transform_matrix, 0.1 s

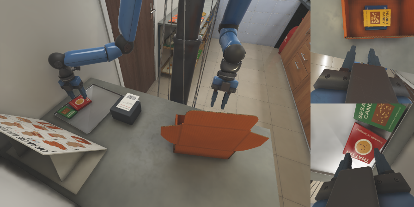R 365 -541 53, 0 1 -100, 27 -96 -1, 60. L 316 200 124, 42 -3 -91, -8 -100 0, 35. Base. Camera 816 47 610, -66 -19 -73, -26 97 -2
right matrix: 0.964 0.267 -0.003 0.365 0.267 -0.964 0.007 -0.541 -0.001 -0.007 -1.000 0.053; gripper: 0.060
left matrix: 0.902 -0.081 0.424 0.316 -0.074 -0.997 -0.033 0.200 0.425 -0.002 -0.905 0.124; gripper: 0.035
base: 0.000 0.000 0.000

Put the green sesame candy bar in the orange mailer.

right matrix: 0.964 0.267 -0.002 0.364 0.267 -0.964 0.001 -0.536 -0.002 -0.001 -1.000 0.056
left matrix: 0.902 -0.081 0.424 0.316 -0.072 -0.997 -0.039 0.205 0.426 0.004 -0.905 0.123
base: -0.002 -0.010 -0.030
